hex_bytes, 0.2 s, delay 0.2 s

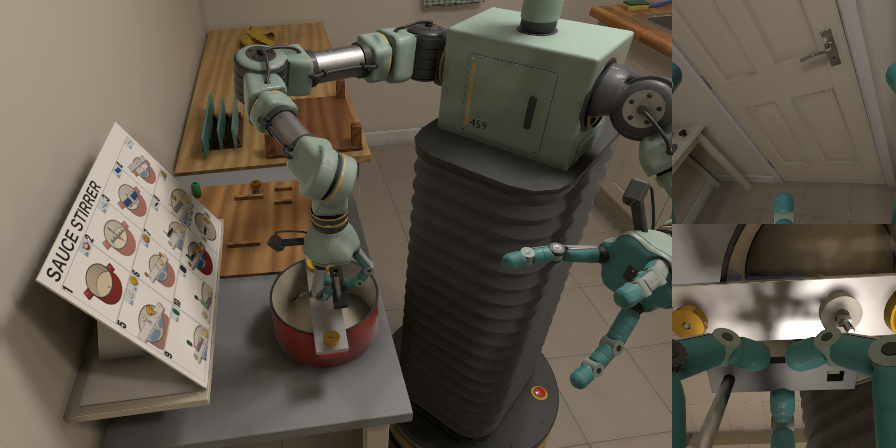R -27 632 617, 0 100 0, 43 0 90, 22, tips 0 -19 130, 13 3 129, -23 12 132. L 229 394 344, -88 7 -47, -47 -7 88, 142, tips 0 82 147, 71 -41 147, -71 -41 147. Base. Camera 788, -2 62 79, 100 3 0

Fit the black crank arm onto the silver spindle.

83D7FE80580E8257FAF26800800800800800800800800800800800800800800800000800800800800800800800800800800800800
